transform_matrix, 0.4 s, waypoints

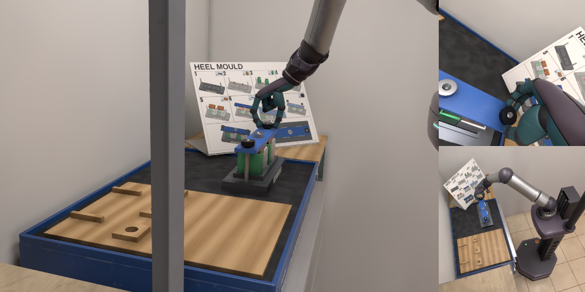R 517 -400 124, 0 0 -100, 99 -10 0, 29, tips 9 25 124, 24 70 125, 6 68 124, -10 43 56, -22 42 51. Base. Camera 253 762 357, 32 -91 -25, -94 -34 3
matrix: 0.101 0.995 -0.004 0.517 0.995 -0.101 0.005 -0.400 0.004 -0.004 -1.000 0.124; gripper: 0.029; thumb: 0.009 0.025 0.124; index: 0.024 0.070 0.125; middle: 0.006 0.068 0.124; ring: -0.010 0.043 0.056; little: -0.022 0.042 0.051
base: 0.000 0.000 0.000

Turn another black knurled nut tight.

matrix: 0.102 0.995 -0.003 0.518 0.995 -0.102 0.006 -0.399 0.005 -0.003 -1.000 0.123; gripper: 0.040; thumb: 0.016 0.018 0.124; index: 0.024 0.073 0.125; middle: 0.006 0.073 0.125; ring: -0.010 0.041 0.063; little: -0.022 0.040 0.055
